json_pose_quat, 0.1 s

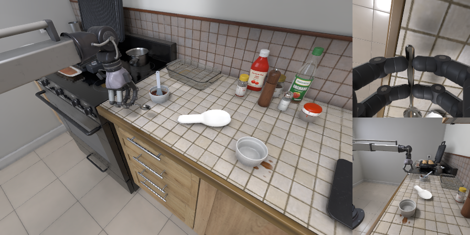R 1020 136 70, 5 -13 -99, 93 37 0, 3, tips 18 -10 130, 18 9 130, -18 8 131, -18 -9 131. Camera 762 -383 476, 54 53 -66, 69 -72 -2
{"arm": {"position": [1.020, 0.136, 0.070], "rotation": [0.058, 0.559, 0.826, -0.042], "gripper": 0.003, "thumb": [0.018, -0.010, 0.130], "index": [0.018, 0.009, 0.130], "middle": [-0.018, 0.008, 0.131], "ring": [-0.018, -0.009, 0.131]}}

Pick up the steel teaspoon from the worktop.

{"arm": {"position": [1.026, 0.132, 0.072], "rotation": [0.076, 0.514, 0.853, -0.054], "gripper": 0.000, "thumb": [0.018, -0.008, 0.129], "index": [0.018, 0.005, 0.128], "middle": [-0.018, 0.003, 0.128], "ring": [-0.018, -0.003, 0.128]}}
